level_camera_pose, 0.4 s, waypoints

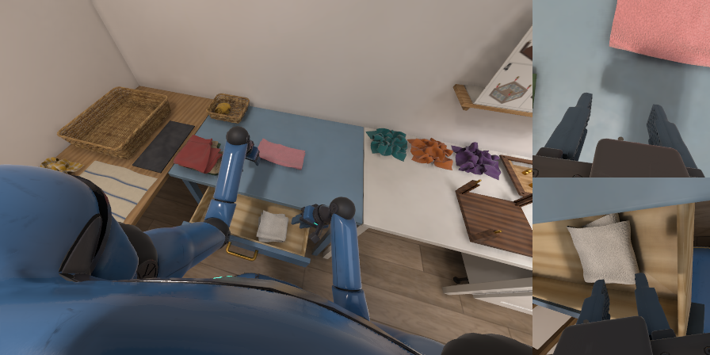R 129 738 277, -47 87 13, 84 48 -23, 30. L -70 671 546, 11 94 34, 92 3 -38, 62. Base. Camera 1530, 0 83 56, 100 0 0
R532684319453587513584548477030 L482668387511594534592503462062 B500500500

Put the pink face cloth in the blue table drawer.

R532685319 L515674408505598517595500468062
